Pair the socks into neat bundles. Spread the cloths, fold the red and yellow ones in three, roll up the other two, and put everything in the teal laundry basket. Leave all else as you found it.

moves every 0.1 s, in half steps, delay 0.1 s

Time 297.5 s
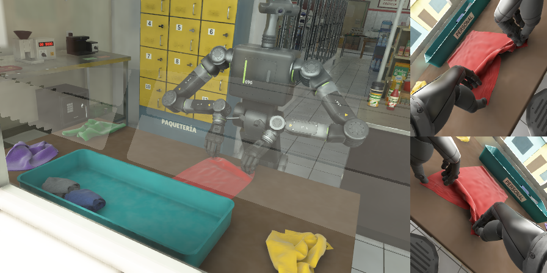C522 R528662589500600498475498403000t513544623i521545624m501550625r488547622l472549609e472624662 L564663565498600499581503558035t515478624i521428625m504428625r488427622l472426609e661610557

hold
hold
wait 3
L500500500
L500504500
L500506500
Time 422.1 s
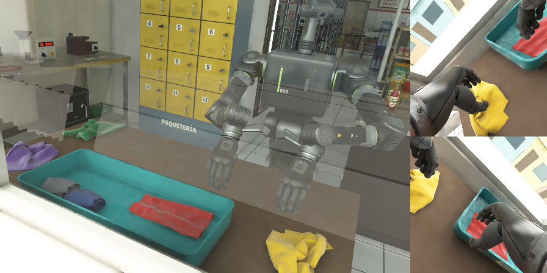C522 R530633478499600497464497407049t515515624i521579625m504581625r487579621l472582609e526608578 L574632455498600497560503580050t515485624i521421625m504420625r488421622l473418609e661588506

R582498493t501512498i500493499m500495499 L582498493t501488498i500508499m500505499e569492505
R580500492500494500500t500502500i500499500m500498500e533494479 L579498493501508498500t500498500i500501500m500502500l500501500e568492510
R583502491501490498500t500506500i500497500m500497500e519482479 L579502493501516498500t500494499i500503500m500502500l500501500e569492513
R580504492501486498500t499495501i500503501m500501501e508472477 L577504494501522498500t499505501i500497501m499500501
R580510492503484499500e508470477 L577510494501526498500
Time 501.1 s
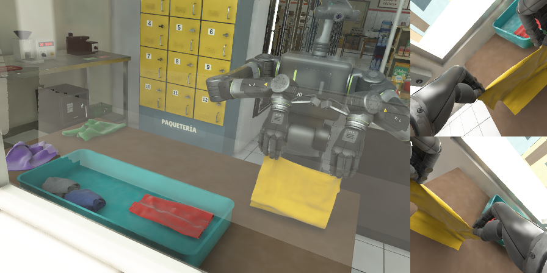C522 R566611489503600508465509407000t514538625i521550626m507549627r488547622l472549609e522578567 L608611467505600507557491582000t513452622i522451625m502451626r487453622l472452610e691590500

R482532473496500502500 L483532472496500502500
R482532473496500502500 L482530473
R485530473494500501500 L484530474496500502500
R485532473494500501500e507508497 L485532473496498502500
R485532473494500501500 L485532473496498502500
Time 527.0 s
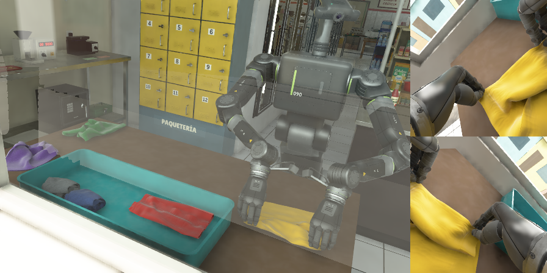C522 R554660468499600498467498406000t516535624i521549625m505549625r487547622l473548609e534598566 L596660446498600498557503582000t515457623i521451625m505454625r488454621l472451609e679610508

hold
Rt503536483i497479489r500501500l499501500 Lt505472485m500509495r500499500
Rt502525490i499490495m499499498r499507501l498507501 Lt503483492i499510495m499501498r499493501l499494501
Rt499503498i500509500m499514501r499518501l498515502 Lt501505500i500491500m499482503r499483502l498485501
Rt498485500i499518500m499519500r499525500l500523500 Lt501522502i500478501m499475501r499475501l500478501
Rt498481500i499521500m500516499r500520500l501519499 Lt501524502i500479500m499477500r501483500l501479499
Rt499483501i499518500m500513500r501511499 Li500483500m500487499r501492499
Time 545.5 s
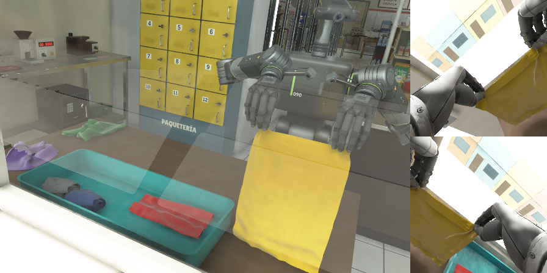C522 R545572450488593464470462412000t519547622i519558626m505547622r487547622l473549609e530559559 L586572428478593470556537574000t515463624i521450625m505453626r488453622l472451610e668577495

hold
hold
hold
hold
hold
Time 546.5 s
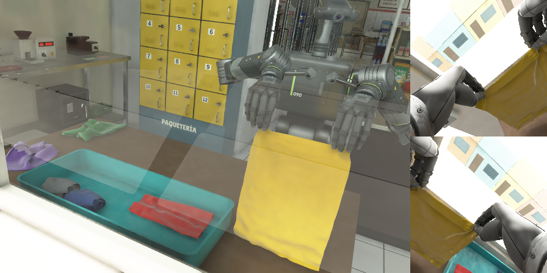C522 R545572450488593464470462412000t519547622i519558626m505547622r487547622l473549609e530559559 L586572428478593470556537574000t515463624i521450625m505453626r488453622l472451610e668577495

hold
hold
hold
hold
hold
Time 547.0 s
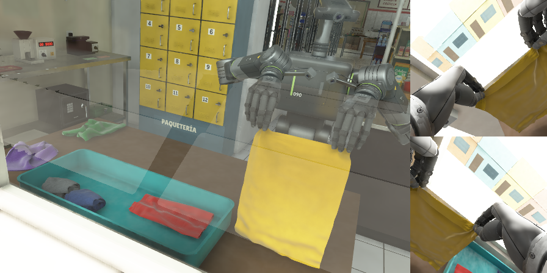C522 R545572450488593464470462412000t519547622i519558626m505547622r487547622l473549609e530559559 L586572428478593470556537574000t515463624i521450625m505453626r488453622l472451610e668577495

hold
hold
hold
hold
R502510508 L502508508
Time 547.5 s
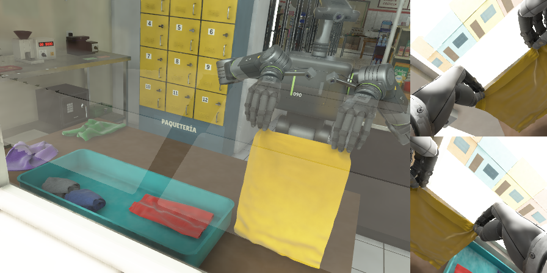C522 R545572450487593464470462412000t519547622i519558626m505547622r487547622l473549609e530559559 L586572428478593470556537574000t515463624i521450625m505453626r488453622l472451610e668577495

R506526516 L506522516
R510542524 L510538524
R514550529501500498500 L513548531e532534507
R516554533 L515554534e538534509
R519552537504500498500 L516552537501500498500
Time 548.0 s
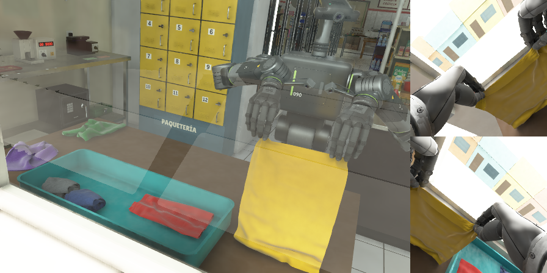C522 R548581454488593465470463412000t519547622i519558626m505547622r487547622l473549609e526564562 L588581433478593470556537574000t515463624i521450625m505453626r488453622l472451610e673583496

R519552540 L519550540504500498500
R518548541506498499500 L519546540505500496500
R519548544507500497500 L520546542505500496500
R521546543507500497500e484518516 L520546545505500496500
R521544543507500497500 L522546546506500494500
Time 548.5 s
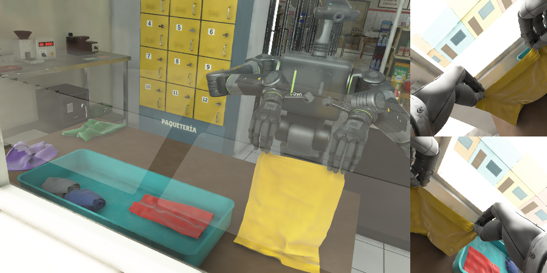C522 R553595464490594469469467411000t519547622i519558626m505547622r487547622l473549609e522573566 L593595443480594473556534575000t515463624i521450625m505453626r488453622l472451610e682592499

R522546546507500497500 L522546546506500494500
R522544546507500497500 L522544546505500496500
R520544545506500499500 L520544545505500496500
R520544545506500499500 L520544545507500497500
R520546545508500498500 L520544545508500496500
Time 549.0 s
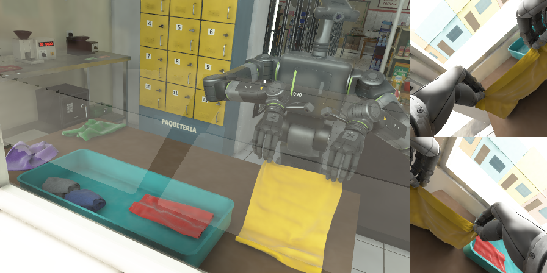C522 R559607476491596474469472409000t519547621i519558626m505547622r487547622l473549609e519579570 L599607454484596477557528577000t515463624i521450625m505453626r488453622l472451610e691598503

R523542545507500497500 L521542543506500494500
R523544545507500497500 L523542545506500494500
R522544546507500497500e497520512 L522544546506500494500
R520544545508500498500e497518512 L522544546505500496500
R522542546508500498500e498520511 L521544548505500496500
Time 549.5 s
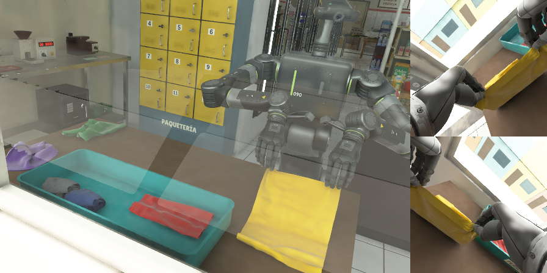C522 R565619487493598480468478408000t519547621i519558626m505547622r487547622l473549609e518585573 L605619466487598482558522578000t515463624i521450625m505453626r488453622l472451610e698603508

R524544547507500497500e499526512 L522542546506500494500
R524542547507500497500e499524512 L522540546506502494500
R522540546507500497500 L522540546508500496500
R522540546509500497500 L522542549508500496500
R522540546509500497500 L522540549507500493500
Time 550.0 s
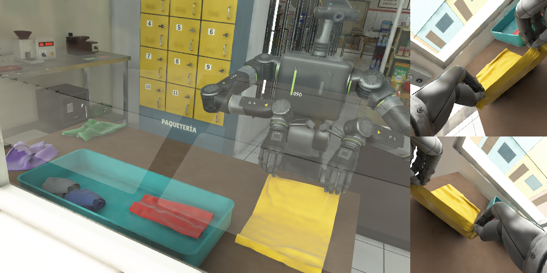C522 R571631499495599486468485406000t519547621i519558626m505547622r487547622l473549609e517591576 L612631478491599488559515580000t515463624i521450625m505453626r488453622l472451610e706606513

R522540549509500497500 L522540549507500493500
R522540549509500497500 L522538549509500494500e523502516
R524540550509500497500 L522538549509500494500e526500515
R525538548509500497500 L524536547509500494500
R524536550509500497500e504518508 L524536550509500494500
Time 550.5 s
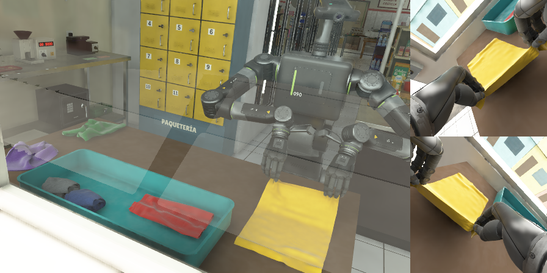C522 R578642511498600494468494406000t519548621i519558627m505547622r487547622l473549609e519598579 L618642490496600495559506580000t515462624i521450625m505453626r488453622l472451610e712608518

R526534551509500497500 L526534551507500493500
R527530557512500496500 L527530557508502491500
R529526561513498495500 L529526561510500492500
R528526558515498496500i501475489 L529526561513500492500
R524526550514500497500 L524526550511500491500
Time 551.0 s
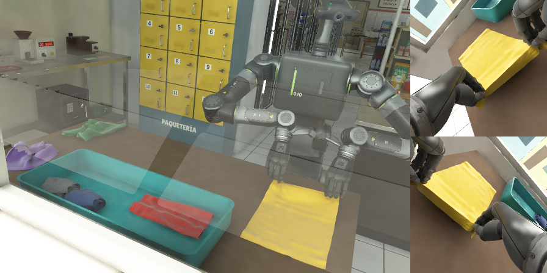C522 R585650526502600504468505405000t519548621i519558627m505547622r487547622l473549609e520604582 L626650504503600503560496580000t515462624i521450625m505453626r488453622l472451610e718609523

R514532529e507514504 L513532528
R503536507500500500500 L501536506500500500500
R494534491 L494534494
R491526489497500501500 L492526490499500502500
R493514493 L494514494497500501500
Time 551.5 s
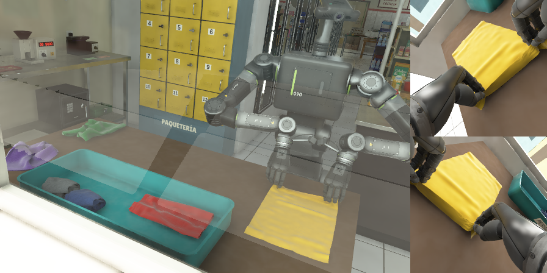C522 R587659530502600508468509406000t520548621i520558627m505547622r487547622l473549609e522608583 L628659508505600506559492580000t515462624i521450625m505453626r488453622l472451610e720610527

L497504498
R499498502498500499500
hold
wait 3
R498500499
L497498501
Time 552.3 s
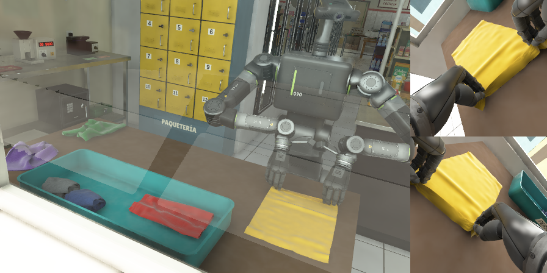C522 R587660529503600507468508406000t520548621i520558627m505547622r487547622l473549609e522609584 L628660508505600505560493580000t515462624i521450625m505453626r488453622l472451610e719611527

R498498499
hold
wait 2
Rt499521488i500479491m500499499r500503500l499502501 Lt504469485i498517492m500507495r499497500l500497500
Rt497501498i501495497m499512503r499511501l497512502 Lt502489495i500499499m499493499r499489501l498488501
Rt496477503i502515500m499525504r499523502l499525501 Lt500513500i500482501m498478500r499472502l499477501
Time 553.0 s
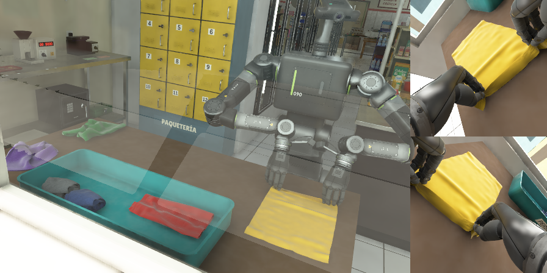C522 R587660529503600507468508406000t520548621i519558627m505547622r487549622l472551610e522609584 L627660508505600505560493580000t515462624i522450626m506451626r487451622l472450609e719611527

Rt495468504i501515500m499529504r500522500l501525499 Lt499523501i500475500m498470502r499471501l500476500
Rt496469503i501518499m500520501r501514499 Lt500526501i499477499m499478499r501481499
Rt499485501i500509499m500508500r501508498l501508499 Lt500513500m500490499r501494498l501491499
Rt500496500i500504499r501506499 Li499496500l501495499
hold
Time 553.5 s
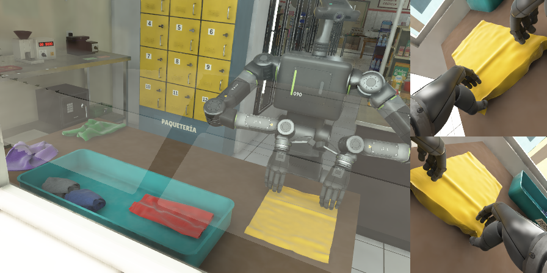C522 R587660529503600507468508406047t515516625i521577625m504577626r487574622l472579609e522609584 L627660508505600505560493580046t515484624i521423625m504422625r487422622l472422610e719611527

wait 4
Ri500499500
L500496500
R499496502 L500494500
R499494502 L497494501
R499490502 L497492501
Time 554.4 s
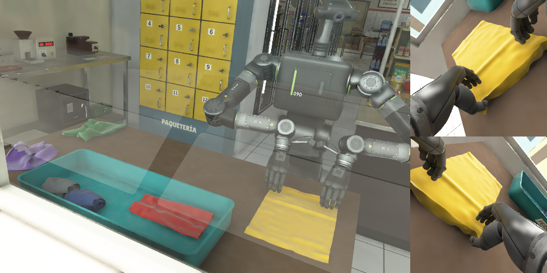C522 R587660529503600507468508406046t515516625i521577625m504577626r488577621l472580610e522609584 L628660507505600505560493580047t515484624i521423626m504422625r487423622l472420609e719611527

R499486502 L499486502
R497480501 L499478502
R498472499 L499472502
R498466499 L497466501
R498462499 L497462498
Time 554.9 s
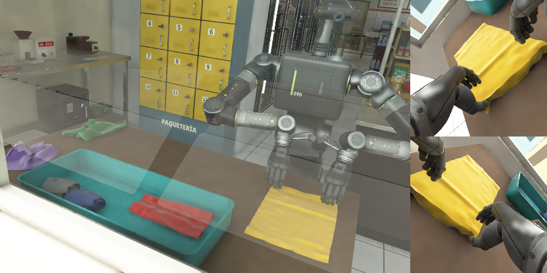C522 R587655528503600507468507406046t515516625i521577625m504577626r488577621l472580610e522608583 L627655508505600505560493580047t515484624i521423626m504422625r487423622l472420609e719610526

R494464491e495480487 L494464491
R490470483e495478487 L488468482
R483476472e493480488 L483476472
R478482458e494480491 L476480457e477494477
R470488448 L471488447e471496475
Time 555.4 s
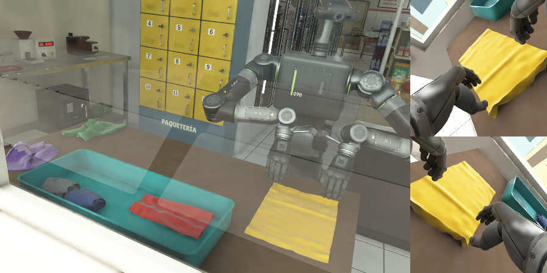C522 R584647524503600507468508406046t515516625i521577625m504577626r488577621l472580610e520603581 L625647503505600505560493580047t515484624i521423626m504422625r487423622l472420609e716609522

R467494442 L467494442
R467498442 L469498443
R469500443 L469498445
R475500454 L474500456499500502500
R482500469 L481500468
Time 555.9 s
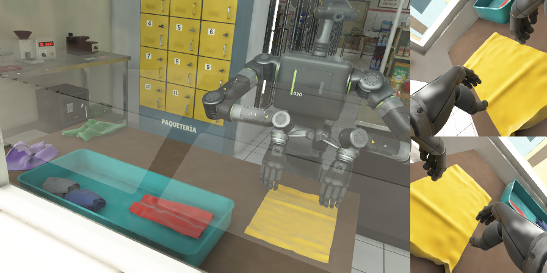C522 R576647509503600508468508406046t515516625i521577625m504577626r488577621l472580610e520599578 L617646488505600506560492580047t515484624i521423626m504422625r487423622l472420609e708609516

R488498485 L490498483
R495498497 L496498495
hold
hold
hold
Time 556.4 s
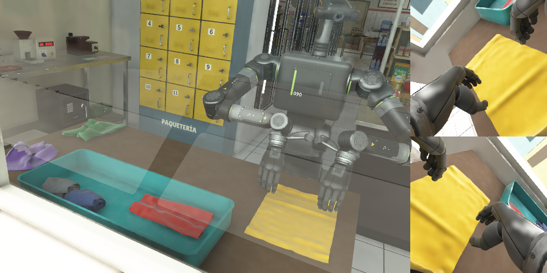C522 R575647505503600507468508406046t515516625i521577625m504577626r488577621l472580610e521599577 L615647484504600505560493580047t515484624i521423626m504422625r487423622l472420609e705609515

hold
hold
L501498506
hold
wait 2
R494498491497500501500 L496498488
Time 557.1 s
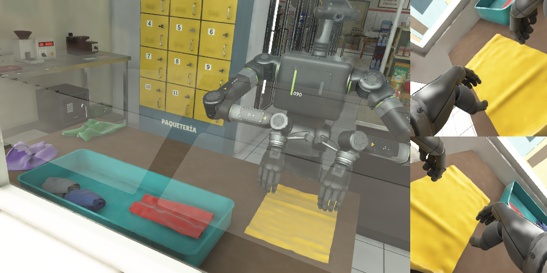C522 R575647505503600507468508406046t515516625i521577625m504577626r488577621l472580610e521599577 L615647484504600505560493580047t515484624i521423626m504422625r487423622l472420609e705609515

R490500476494500501500 L494498474496498502500
R484504460493500503500e506494487 L488502461495496504500
R482508452491500503500e510494485 L485508454492494504500
R482512452491500503500 L486514452491494506500
R485516458491500503500 L489516456491496506500
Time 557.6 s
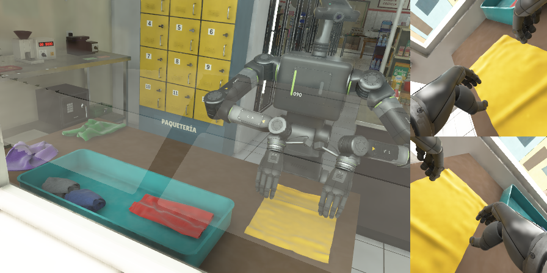C522 R571649496501600502468502405046t515516625i521577625m504577626r488577621l472580610e522598575 L613648475502600502557498582047t515484624i521423626m504422625r487422622l472420609e702610514

R486524464492500502500 L492524466495496504500
R489528471494502501500 L493528471496496502500
R491534477 L494534477
R495536482 L496536481497498501500
R496532488 L498532489
